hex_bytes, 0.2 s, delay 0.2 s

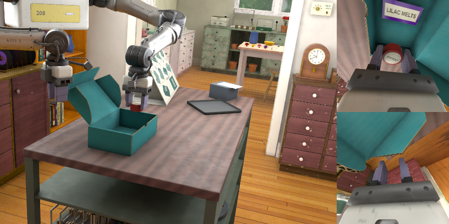R -324 339 1128, 0 100 0, 70 0 -71, 30. L -84 390 1279, 0 100 1, -95 0 31, 46. Base. Camera 1371, 3 31 95, 100 -8 0

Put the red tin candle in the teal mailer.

800800800800800800AD18048018A98008008008DC800800800
